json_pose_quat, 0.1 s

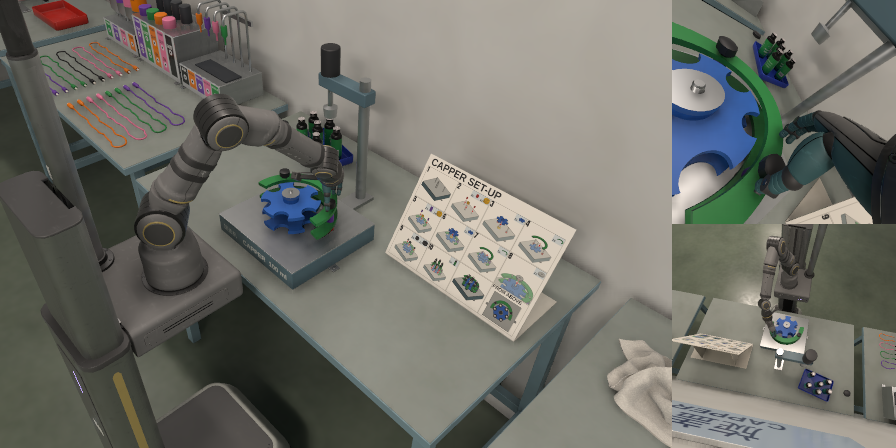R 518 -40 149, 0 0 -100, 87 49 0, 63, tips 13 0 105, 20 75 105, 5 75 105. Base. Camera -339 -947 1082, 54 56 -63, 73 -69 1
{"arm": {"position": [0.518, -0.040, 0.149], "rotation": [0.001, -0.504, -0.864, -0.001], "gripper": 0.063, "thumb": [0.013, 0.000, 0.105], "index": [0.020, 0.075, 0.105], "middle": [0.005, 0.075, 0.105]}, "base": [0.000, 0.000, 0.000]}

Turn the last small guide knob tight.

{"arm": {"position": [0.516, -0.041, 0.148], "rotation": [0.001, -0.493, -0.870, -0.001], "gripper": 0.050, "thumb": [0.013, 0.012, 0.105], "index": [0.020, 0.070, 0.105], "middle": [0.005, 0.070, 0.104]}}
